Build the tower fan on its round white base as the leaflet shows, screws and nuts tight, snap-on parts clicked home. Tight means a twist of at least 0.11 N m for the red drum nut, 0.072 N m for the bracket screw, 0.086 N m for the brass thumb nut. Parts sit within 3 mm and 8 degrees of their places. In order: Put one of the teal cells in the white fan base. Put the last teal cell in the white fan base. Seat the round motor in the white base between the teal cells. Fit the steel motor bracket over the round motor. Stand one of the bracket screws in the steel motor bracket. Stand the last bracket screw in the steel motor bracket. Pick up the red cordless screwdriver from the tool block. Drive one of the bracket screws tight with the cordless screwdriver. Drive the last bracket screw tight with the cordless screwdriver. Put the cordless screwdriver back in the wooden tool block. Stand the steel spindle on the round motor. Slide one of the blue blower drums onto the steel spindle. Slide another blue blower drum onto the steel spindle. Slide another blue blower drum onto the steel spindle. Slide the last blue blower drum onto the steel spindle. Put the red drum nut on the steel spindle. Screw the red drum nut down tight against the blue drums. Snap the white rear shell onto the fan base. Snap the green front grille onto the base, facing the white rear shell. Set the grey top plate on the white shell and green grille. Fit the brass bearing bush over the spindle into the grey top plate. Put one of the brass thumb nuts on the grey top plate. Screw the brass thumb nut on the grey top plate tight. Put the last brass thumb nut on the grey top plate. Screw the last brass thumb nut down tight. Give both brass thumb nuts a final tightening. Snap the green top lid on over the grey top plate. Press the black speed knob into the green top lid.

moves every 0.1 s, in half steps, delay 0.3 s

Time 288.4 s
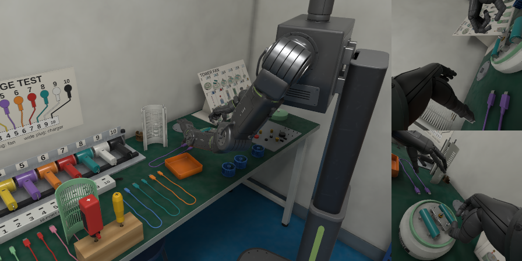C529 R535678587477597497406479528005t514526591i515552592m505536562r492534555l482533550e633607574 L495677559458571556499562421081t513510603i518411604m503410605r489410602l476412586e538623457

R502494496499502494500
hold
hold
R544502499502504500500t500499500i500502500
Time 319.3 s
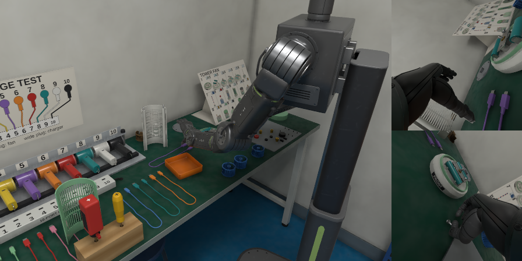C529 R564693581510597522414497552004t514527590i515552592m505536562r492534555l482533550e647615557 L495677560458571556499562421081t513510603i518411604m503410605r489410602l476412586e538622457

hold
R500502498513500493500
R500506496526498487500
R499508494535498480500
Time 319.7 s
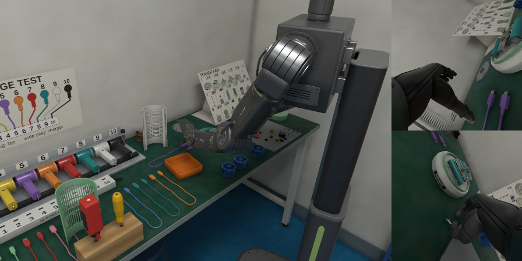C529 R564692581515596524414500552005t514527590i515552592m505536562r492534555l482533550e645615557 L495677560458571556499562421081t513510603i518411604m503410605r489410602l476412586e538623457

R499508494539496478500
R499510494541496477500
R499510494541496477500
R498510496541496477500
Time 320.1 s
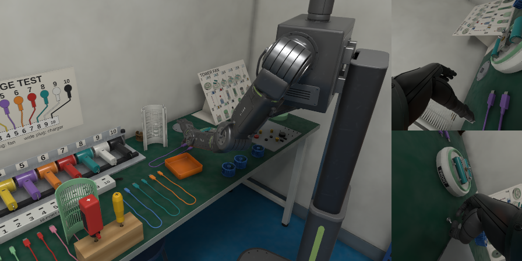C529 R565693581521591536414500551005t514527590i515552592m505536562r492534555l482533550e643618554 L495677560458571556499562421081t513510603i518411604m503410605r489410602l476412586e538623457

R499510494541496479500
R499510494541496479500
R499510494539496478500
R499506494528498483500
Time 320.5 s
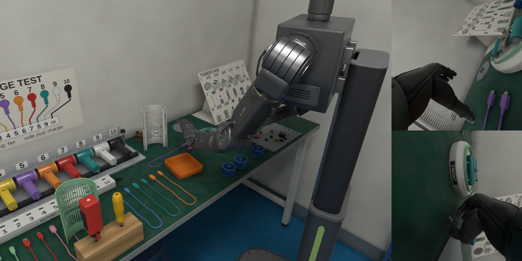C529 R565695582531577556413500549005t514527590i515552592m505536562r492534555l482533550e638623549 L495677560458571556499562421081t513510603i518411604m503410605r489410602l476412586e538623457

R498502496517498492500
hold
hold
hold
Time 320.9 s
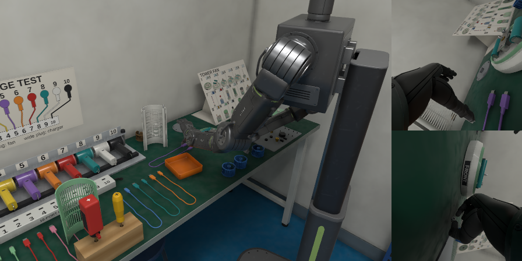C529 R565696582538561570412500547005t514527590i515552592m505536562r492534555l482533550e632626544 L495677559458571556499562421081t513510603i518411604m503410605r489410602l476412586e538623457

hold
R502502498
R502504498498500498500
R500504496
hold
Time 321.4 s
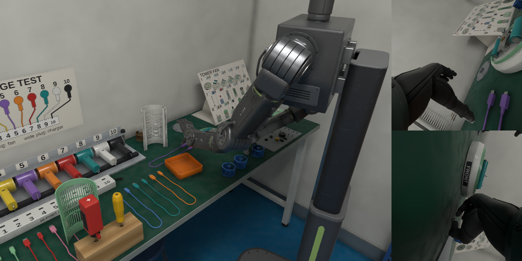C529 R565696581537559571412499547005t514527590i515552592m505536562r492534555l482533550e631626543 L495677559458571556499562421081t513510603i518411604m503410605r489410602l476412586e538623457

R500500498
hold
hold
hold
R502498498502500500500
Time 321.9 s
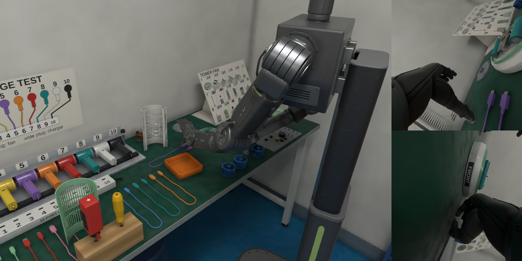C529 R565697581538560571412501547005t514527590i515552592m505536562r492534555l482533550e631626543 L495677559458571556499562421081t513510603i518411604m503410605r489410602l476412586e538623457

hold
R500498496502500502500
hold
R500498498
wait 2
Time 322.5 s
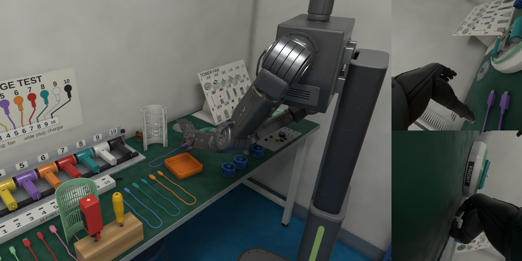C529 R565697581538559571412500547005t514527590i515552592m505536562r492534555l482533550e631626543 L495677559458571556499562421081t513510603i518411604m503410605r489410602l476412586e538623457

hold
Rt500504500i500497500
Rt500506500i500495500
hold
Ri501495500
Rt501499499i501498498
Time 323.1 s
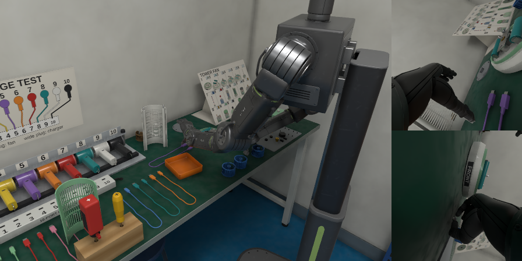C529 R565697581537559571412500547004t514527590i515551592m505536562r492534555l482533550e631626543 L495677559458571556499562421081t513510603i518411604m503410605r489410602l476412586e538623457

Rt501501498i501497497m500500498r500500498l500501498
Rm500500497l500500498
Rt500504499i500497500r500500497
Rm500500497l501500498
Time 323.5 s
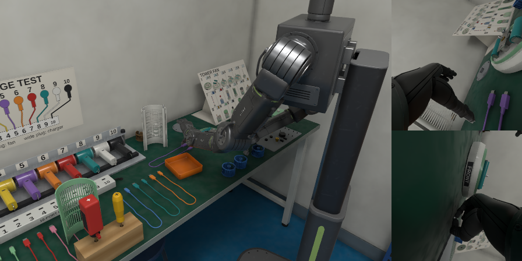C529 R565697581537559571412500547000t514531591i516548592m505536562r492534555l482533550e631626543 L495677559458571556499562421081t513510603i518411604m503410605r489410602l476412586e538622457

Rr500500498
Rm500500497r500500498
Rt501503498i501497498l500501499
hold
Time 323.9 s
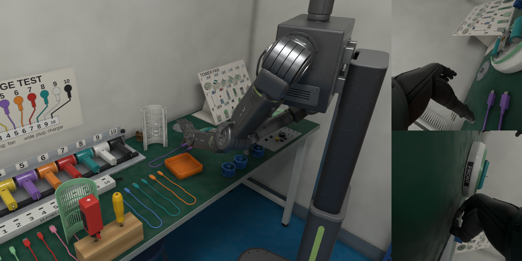C529 R565697581537559571412500547000t514531590i516547592m505537559r492534553l482533547e631626543 L495677559458571556499562421081t513510603i518411604m503410605r489410602l476412586e538622457

hold
R502498498r500501499l500500499
R500496498
R500492498
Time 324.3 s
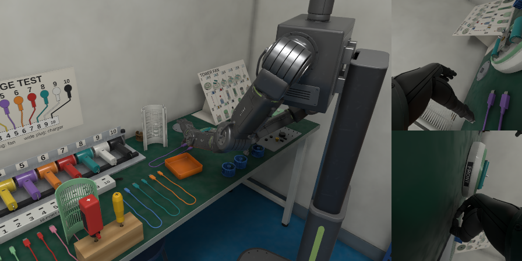C529 R565697581537559571412500547000t514531590i516547592m505537556r492534551l482534546e631626543 L495677559458571556499562421081t513510603i518411604m503410605r489410602l476412586e538622457

R500488498498500502500
R502488500483496510500e525486525
R504488500465492520500e545472542
R504488502450488528500
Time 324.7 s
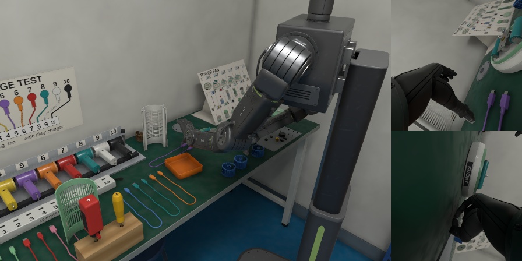C529 R565696581537559571412500547000t515531590i516547592m505537556r492534550l482534545e631626543 L495677560458571556499562421081t513510603i518411604m503410605r489410602l476412586e538623457

R504488502444488534500
R504490502441486535500
R504490502441486535500
R502488502441486535500
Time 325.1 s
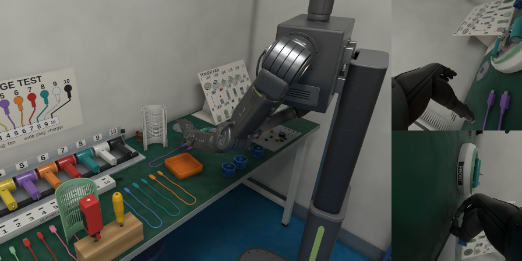C529 R565695581530572562410499544000t515531590i516547592m505537556r492534550l482534545e637623548 L495677559458571556499562421081t513510603i518411604m503410605r489410602l476412586e538622457

R502488502439486535500
R502490502439486535500i500498500r500501499
R504490502441486535500t499500502i499500502m500500506r500499506l500499505
R504492502457490525500t500502502i500498501r500499506
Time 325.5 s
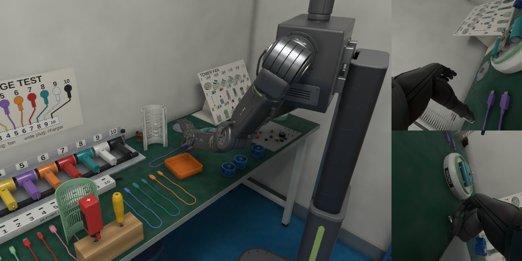C529 R565695581510592537408495538000t515533589i516545591m505537556r492534550l482534545e646615557 L495677560458571556499562421081t513510603i518411604m503410605r489410602l476412586e538622457

Rt500503501
R502496500489498507500t500500499
Rt500502498i500496498m500500499r500500499l500500499
Rm500500498r500500498l500500498
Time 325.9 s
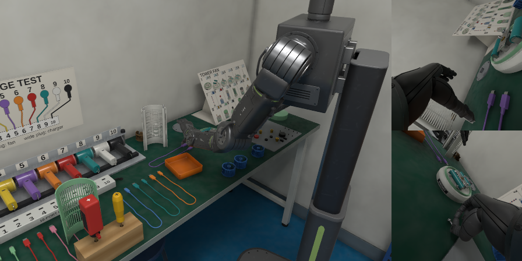C529 R564694581491599507406489533000t515533590i516544592m505536561r492534554l482533549e649607566 L495677560458571556499562421081t513510603i518411604m503410605r489410602l476412586e538622457

Rm500500497r500500497l501500498
hold
R500500498498514498500t500501500i500500499
R500502500497534494500t500497500i499505500m500500501r500500501l500500501
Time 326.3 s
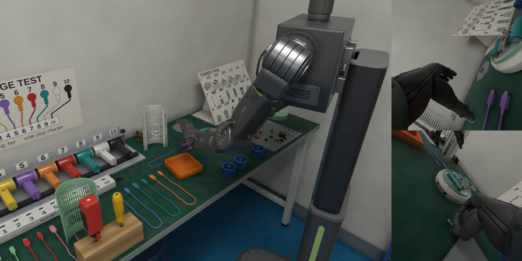C529 R564694581488599502406488533000t514534590i516543592m506536560r492534554l482533548e649606567 L495677559458571556499562421081t513510603i518411604m503410605r489410602l476412586e538622457

R502502500495552489500t500492501i499510500m500500502r500500502
R502504500495560487500t500492500i499510500
R504504500496564485500m500500502r500500502l500500501
R502504500496564485500l500500501
R502508500497550488500l500500501
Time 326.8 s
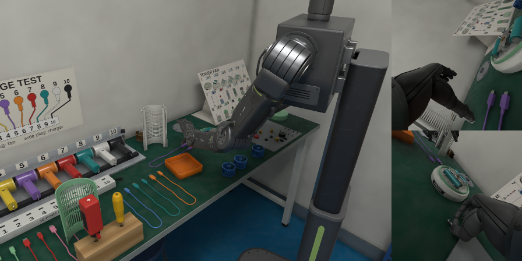C529 R564694581491600501412491546000t514531590i515547592m506536560r492534554l482533548e649608564 L495677560458571556499562421081t513510603i518411604m503410605r489410602l476412586e538622457

R502512500499530492500
R502516498500514496500
R502514498
R500510498
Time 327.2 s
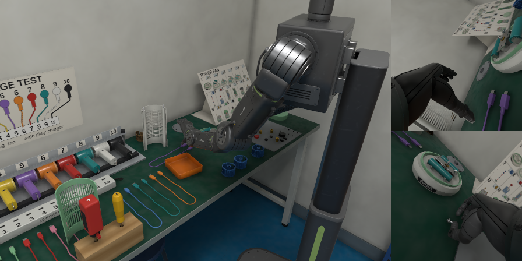C529 R565695582498600500432499573007t514525590i515554592m506536562r492534556l482533550e647615555 L495677559458571556499562421081t513510603i518411604m503410605r489410602l476412586e538622457

R500508498
hold
hold
hold
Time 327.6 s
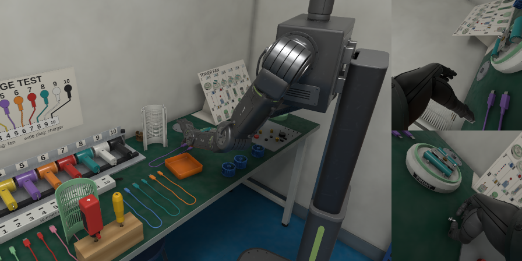C529 R565697582500600500437500577008t514525590i515554592m506536562r492534556l482533550e646618553 L495677560458571556499562421081t513510603i518411604m503410605r489410602l476412586e538622457

hold
Rt500504500i500496500
Rt500505500i500495500
Ri500495500
Ri500495500
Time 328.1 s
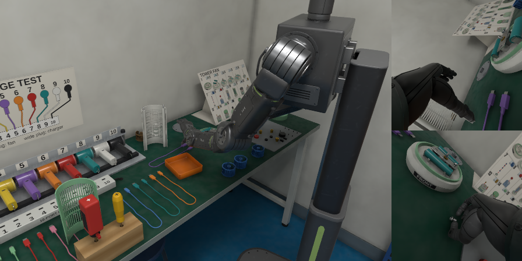C529 R565698582500600500437500577007t514525590i515554592m506536562r492534556l482533550e645618552 L495677560458571556499562421081t513510603i518411604m503410605r489410602l476412586e538622457

Ri501495500
Rt500502500i501495500
Rt500503500i501495499
Rt500504500
